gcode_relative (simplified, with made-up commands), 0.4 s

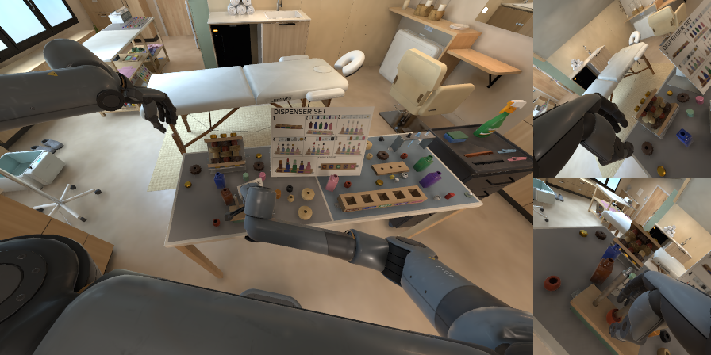R 427 130 937, 0 0 -100, 89 46 0, 36, tips 16 20 124, 26 73 125, 6 73 124, -15 73 121. L 525 394 1189, 0 0 -100, -100 7 0, 26, tips 16 -25 124, 25 -68 125, 6 -68 125, -15 -69 121. Base. Camera 124 13 1522, 60 10 -79, 17 -99 0

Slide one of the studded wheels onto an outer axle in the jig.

T1 G91 G1 X0.8 Y0.4 Z43.8 A0.0 B0.0 C0.0 S36.3
T2 G91 G1 X14.8 Y8.5 Z-44.3 A0.0 B0.2 C5.2 S65.0
T2 M100 (thumb) -0.1 22.8 0.1
T2 M100 (index) 2.4 -22.4 0.1
T2 M100 (middle) 0.0 -22.0 0.2
T2 M100 (ring) -2.7 -21.3 0.1
